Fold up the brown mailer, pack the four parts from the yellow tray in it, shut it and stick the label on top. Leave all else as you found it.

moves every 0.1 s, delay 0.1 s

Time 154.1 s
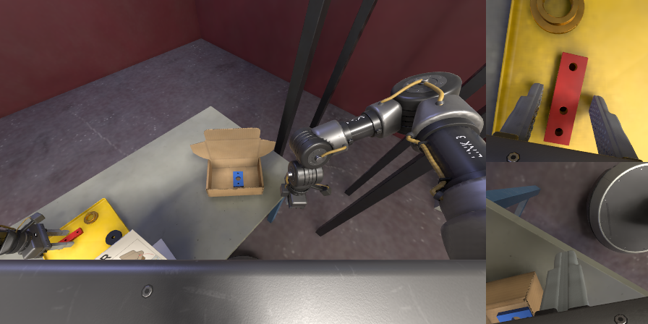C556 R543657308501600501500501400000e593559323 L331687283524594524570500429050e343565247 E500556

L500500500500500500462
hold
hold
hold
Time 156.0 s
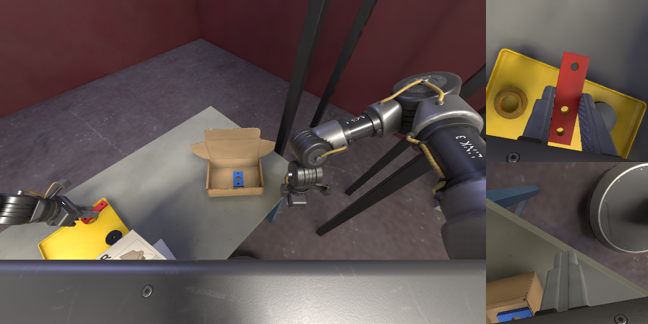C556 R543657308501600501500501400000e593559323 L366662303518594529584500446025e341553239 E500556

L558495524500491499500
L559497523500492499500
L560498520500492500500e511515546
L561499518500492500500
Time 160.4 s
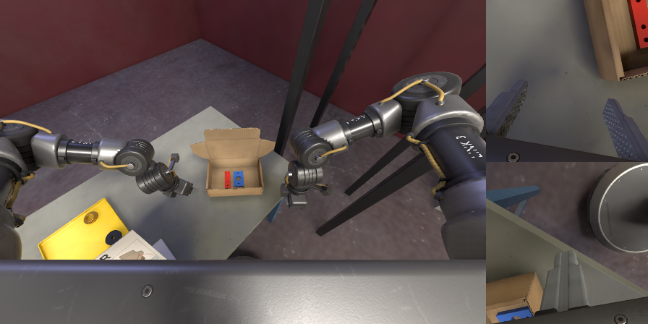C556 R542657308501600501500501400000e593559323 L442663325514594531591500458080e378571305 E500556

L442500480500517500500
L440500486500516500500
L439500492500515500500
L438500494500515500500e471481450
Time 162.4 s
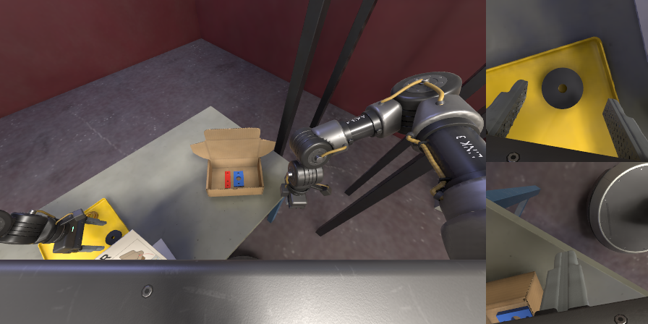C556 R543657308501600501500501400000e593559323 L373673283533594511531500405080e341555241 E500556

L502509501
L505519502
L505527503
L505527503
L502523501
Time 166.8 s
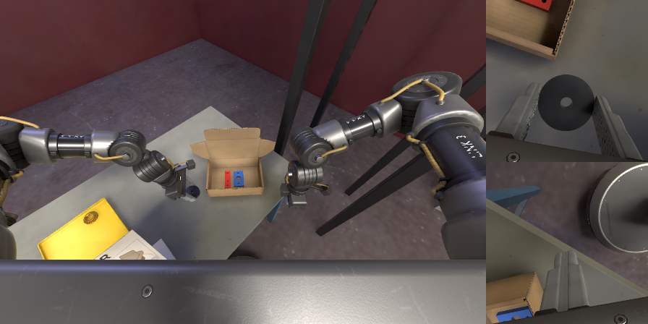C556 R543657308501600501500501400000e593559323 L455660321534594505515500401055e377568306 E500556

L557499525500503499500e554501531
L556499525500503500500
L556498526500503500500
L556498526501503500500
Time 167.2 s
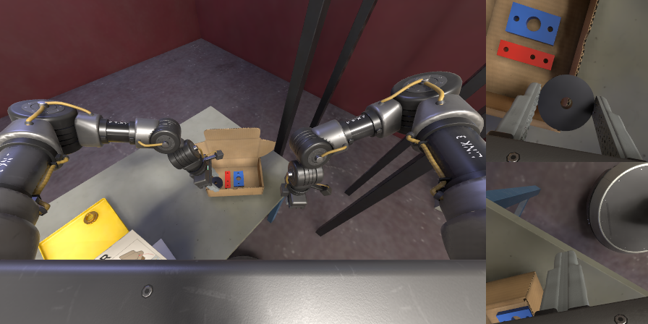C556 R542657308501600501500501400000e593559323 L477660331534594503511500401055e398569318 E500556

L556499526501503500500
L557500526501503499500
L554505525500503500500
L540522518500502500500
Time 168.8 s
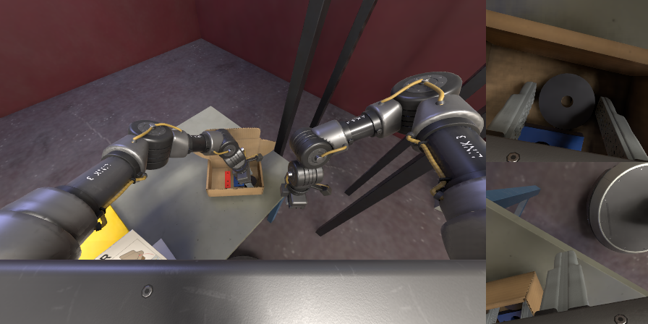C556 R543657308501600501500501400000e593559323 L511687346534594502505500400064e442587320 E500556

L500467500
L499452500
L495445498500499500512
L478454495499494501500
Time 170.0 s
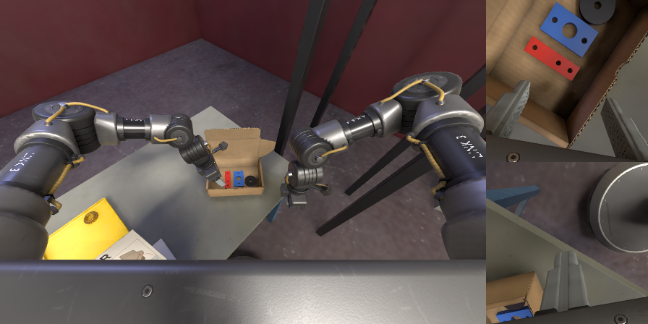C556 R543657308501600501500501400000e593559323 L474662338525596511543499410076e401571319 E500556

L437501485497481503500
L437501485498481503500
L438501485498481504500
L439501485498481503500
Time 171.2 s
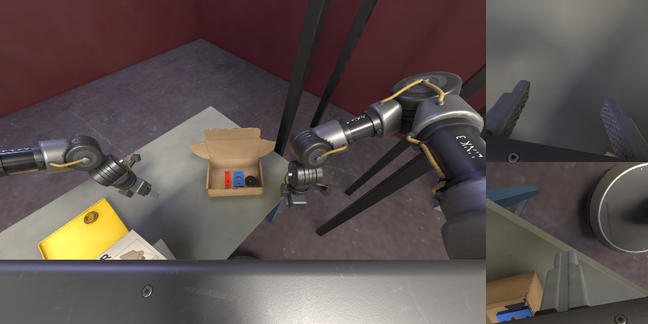C556 R543657308501600501500501400000e593559323 L403666322506599512594498465076e356564283 E500556

L439507485496481501500
L439507484497481501500
L440507484497481501500
L440507484496481501500
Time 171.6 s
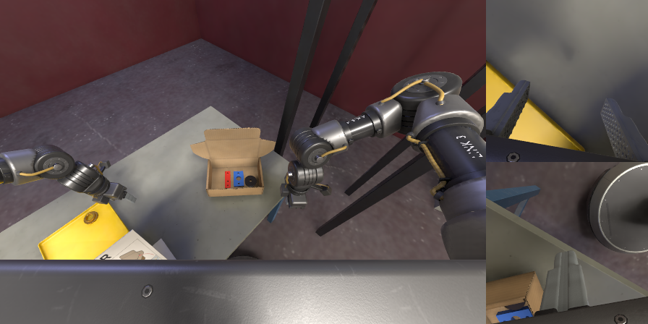C556 R543657308501600501500501400000e593559323 L379669315503600508599498490076e349562270 E500556

L440507484496482501500
L442506485497482501500
L446506486497483501500
L454505488497485501500
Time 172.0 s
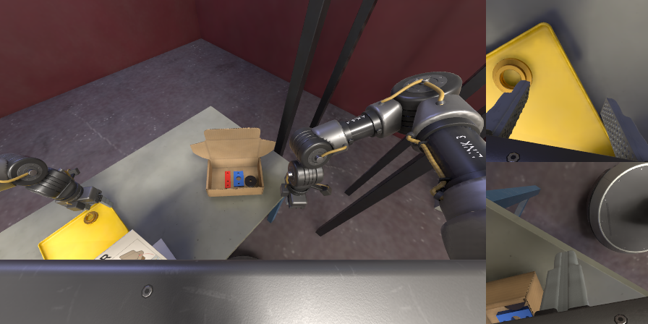C556 R543657308501600501500501400000e593559323 L356672309501600503599499515076e346561262 E500556

L464504490498489500500
L480502494499494500500
hold
hold
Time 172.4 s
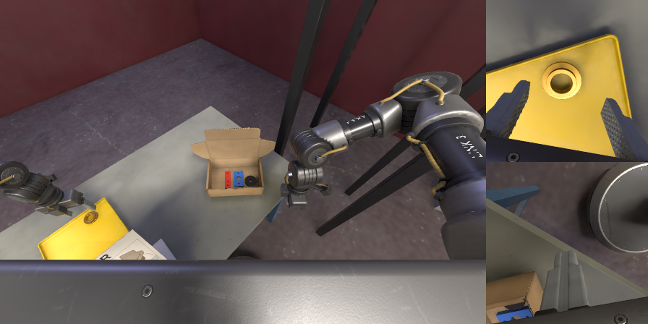C556 R543657308501600501500501400000e594559323 L341674306501600500595499530076e346562260 E500556

hold
hold
L501510498
L501520495e503508506
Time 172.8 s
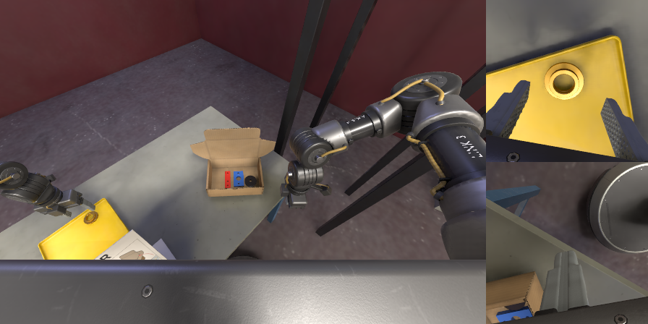C556 R542657308501600501500501400000e593559323 L341674306500600500595500531076e345562260 E500556

L501527493e505510511
L500526495e505512509
L500522497
L500518498
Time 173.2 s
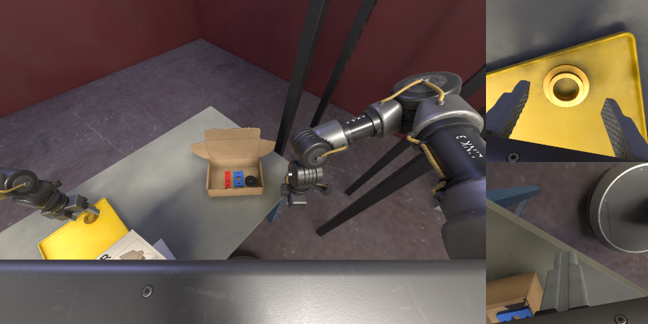C556 R543657308501600501500501400000e593559323 L342682304501600500595499530076e347565263 E500556

L500510500
hold
L500500500
L501500500500500500460
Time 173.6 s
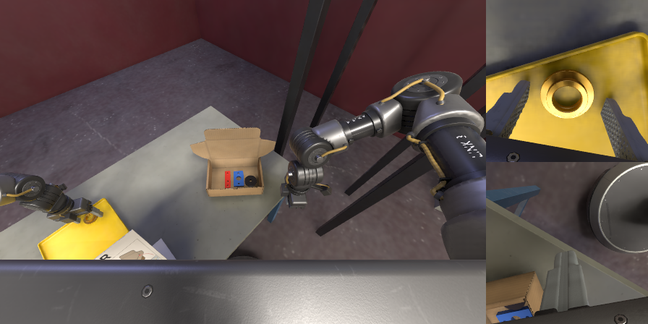C556 R543656308501600501500501400000e593559323 L342687303500600500595500530076e348568265 E500556

L500500500500500500460
L500500500500500500460
hold
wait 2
L500499500500500500460
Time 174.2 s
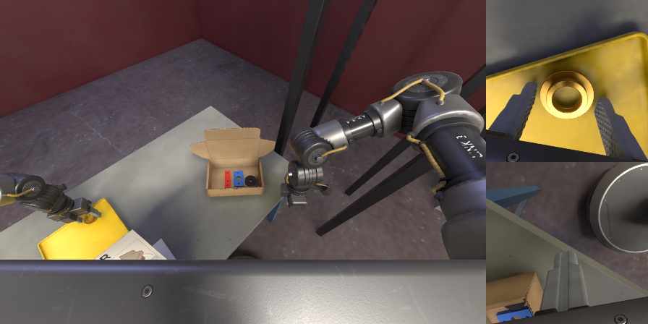C556 R543656308501600501500501400000e593559323 L342687303500600500595500530054e349569265 E500556

L500499500500500500490
L500499500500500500490
L500500500500500500490
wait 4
L501484500
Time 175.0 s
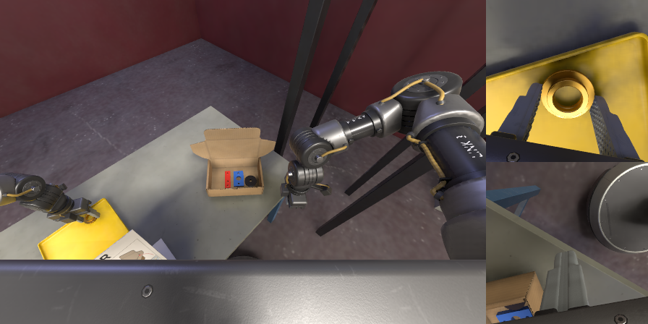C556 R543656308501600501500501400000e593559323 L341687303500600500595500530052e348569265 E500556

L502467500
L511454503500504500500
L523454506500509500500
L537464511500515500500
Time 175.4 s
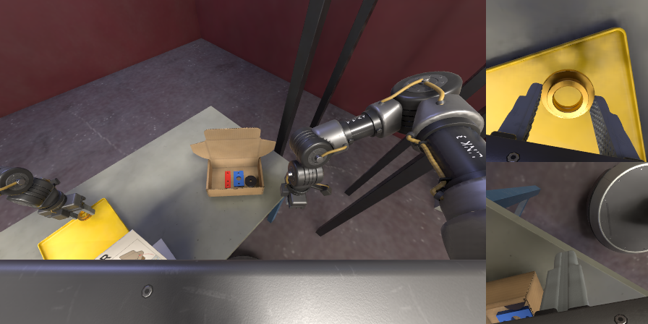C556 R543656308501600501500501400000e594559323 L344675304500600501596500528052e346563261 E500556

L547478515500519500500
L553489517499521500500
L553493517499521500500e509502526
L553494517500521500500e511503529
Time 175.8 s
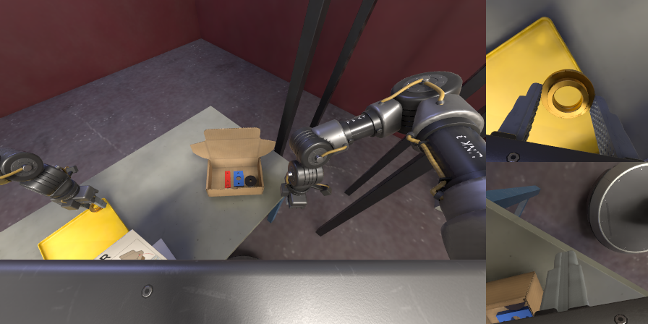C556 R543657308501600501500501400000e593559323 L361667309500600500600500503052e346559262 E500556

L554495516500522500500e513504531
L554495515500522500500e515504533
L554495515500522500500e518505535
L553495516500521500500e521504537
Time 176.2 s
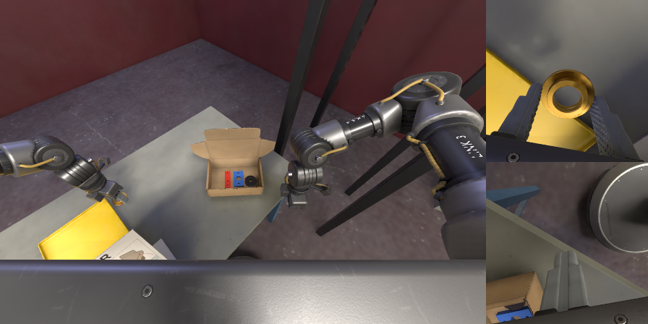C556 R543657308501600501500501400000e593559323 L382665316500600500597500474052e351561274 E500556

L553495517500521499500e524505538
L553495516499521499500e527505539
L553495516500521500500e530505539
L554494516500522500500e533501540
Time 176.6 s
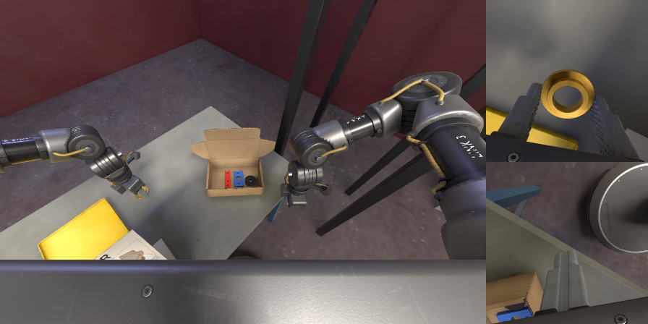C556 R543657308501600501500501400000e593559323 L402663322500600500586500448052e359562288 E500556

L554495516500522500500e536502539
L554495516500521500500e538502537
L553496517500521500500
L553496516500521500500
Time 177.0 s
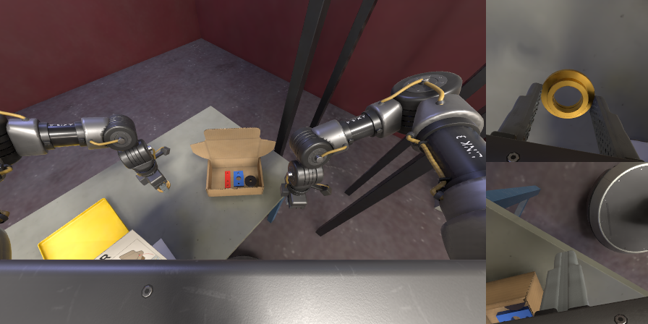C556 R542657308501600501500501400000e593559323 L423661328500600500567500426052e373564303 E500556

L553497516500522500500
L553498516500521500500
L553499516501521500500
L554499516501521500500
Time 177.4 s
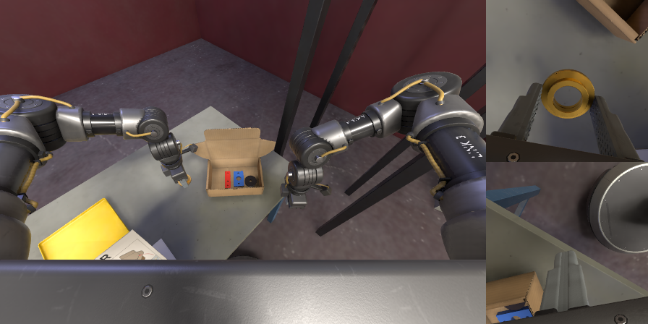C556 R543657308501600501500501400000e593559323 L443661334500600500544500410052e390564315 E500556

L553499516500522500500
L553500516500521500500
L550505515500520500500
L538523511501515500500
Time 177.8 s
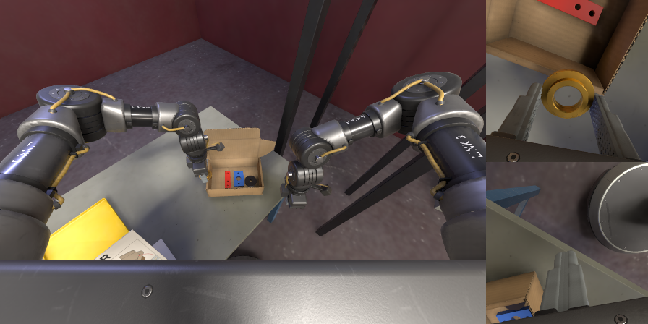C556 R543657308501600501500501400000e593559323 L464661340500600500517500401052e410565323 E500556

L523542507500510500500
L509553503
L502550501501501499500
L499541500
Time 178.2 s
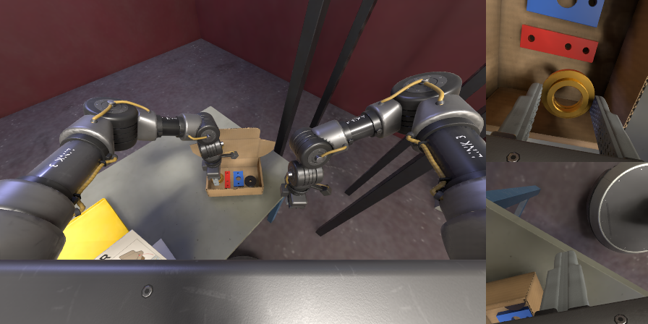C556 R542657308501600501500501400000e593559323 L472676343499600499504499400052e424573324 E500556

L499532499501500500510
L499518500500500500507
hold
hold
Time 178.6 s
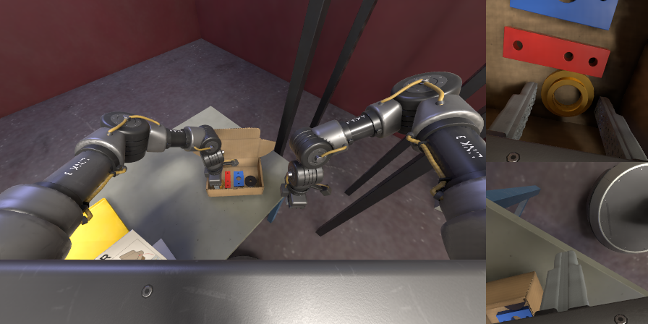C556 R542657308501600501500501400000e593559323 L472687343500600500504500400059e428582322 E500556

hold
hold
L500497499
L500486499
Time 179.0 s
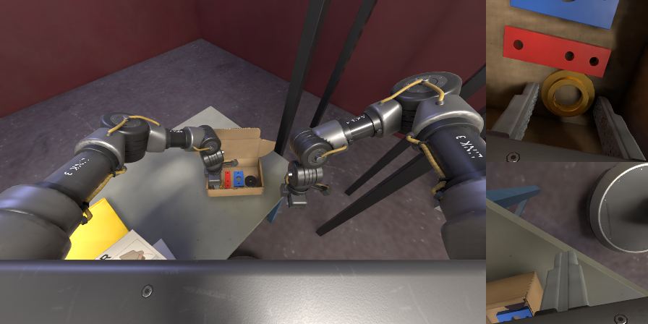C556 R543657308501600501500501400000e593559323 L472687343500600500504500400059e428582321 E500556

L500472500
L500458501e489470509
L499450499500500500482e487465509
L495448494e483464507
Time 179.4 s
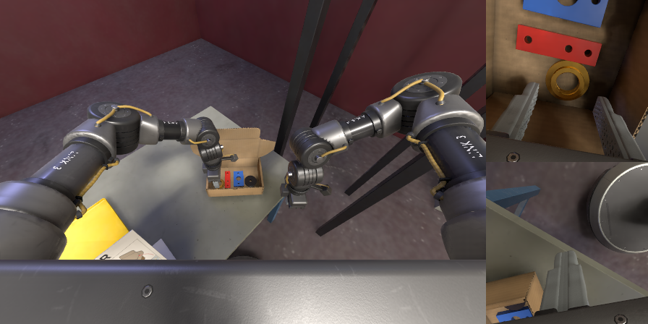C556 R543657308501600501500501400000e593559323 L472675343500600500504500400059e424576323 E500556

L490450487
L484454479
L479459472
L476462468e471465497
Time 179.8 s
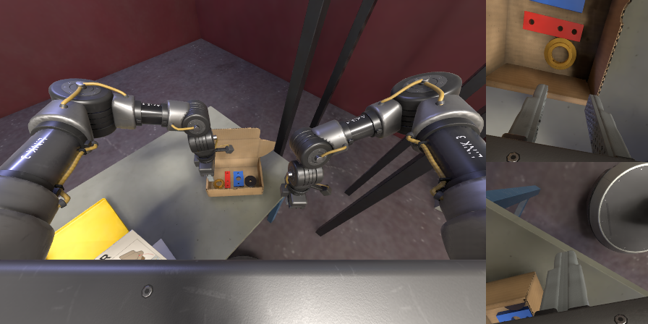C556 R542657308501600501500501400000e593559323 L468657337500600501504501400041e416563325 E500556

L475464467e471464495
L476466468e476463495
L479469470e480466493
L482474475e485468494
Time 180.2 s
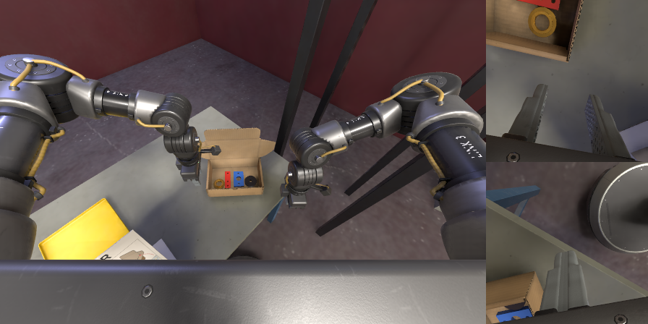C556 R543657308501600501500501400000e593559323 L459643325500600501504501400041e405550323 E500556

L486479481e486478494
L491487489
hold
hold
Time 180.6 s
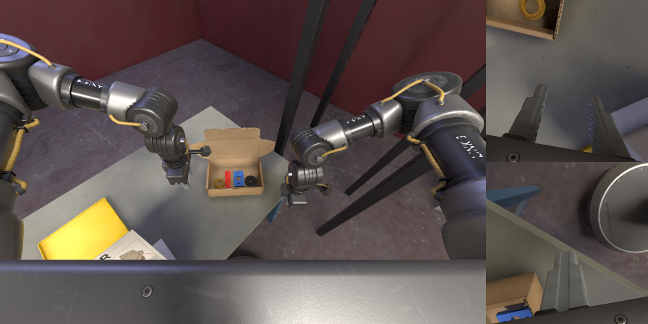C556 R543656308501600501500501400000e593559323 L454636319500600501504501400041e400541321 E500556

hold
hold
B504500501
B516500504
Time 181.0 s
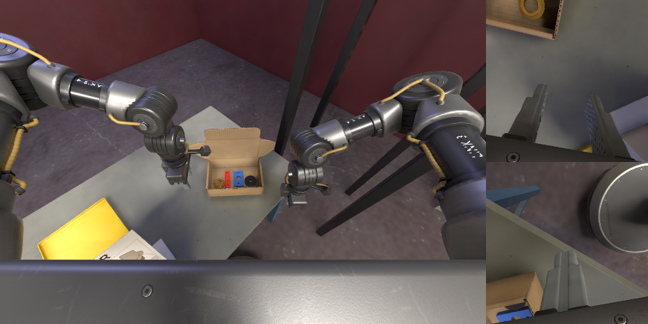C556 R542656308501600501500501400000e593559323 L454636319500600500504500400041e399541321 E500556

B532500508
B545501512
B552501514
B549501512
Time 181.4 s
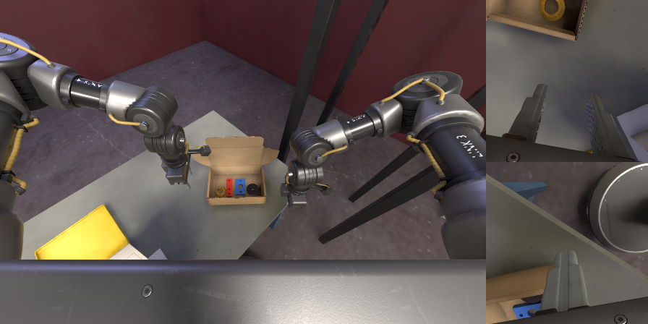C556 R542656309501600501500501400000e594559321 L454636319500600500504500400041e400541320 E500556

B538500509
B522500506
hold
hold
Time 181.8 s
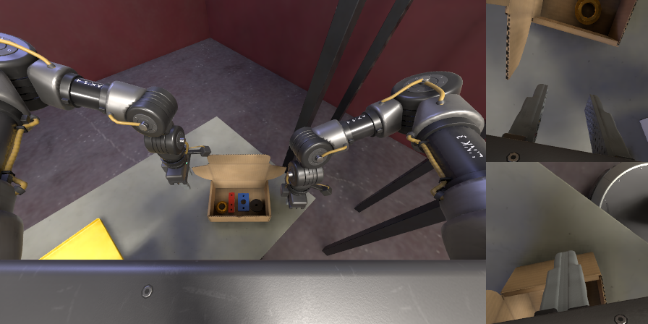C557 R543657306501600500500500400000e594559318 L454637317500600499504499400041e400541317 E500556

hold
hold
hold
hold
